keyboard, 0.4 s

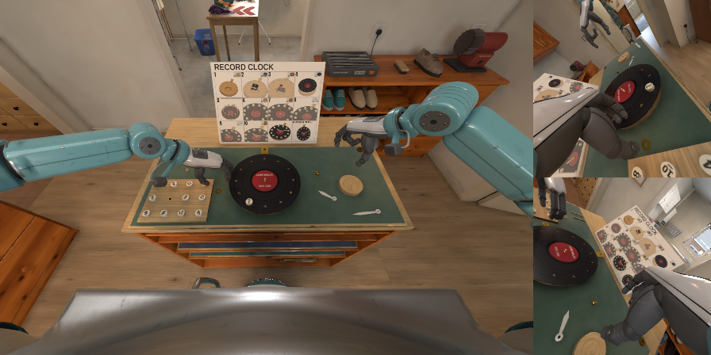R 233 376 351, 0 100 1, -51 -1 86, 47, tips 15 5 124, 15 89 124, 6 43 74. L -159 469 322, 2 100 2, -94 3 -35, 48, tips 15 -15 125, 24 -78 126, 6 -78 125. Base. Head 0 55. Camera 552, 0 82 57, 100 0 0

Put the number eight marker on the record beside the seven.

R> x1 L> a49 f14 w17 k1 e11 j1
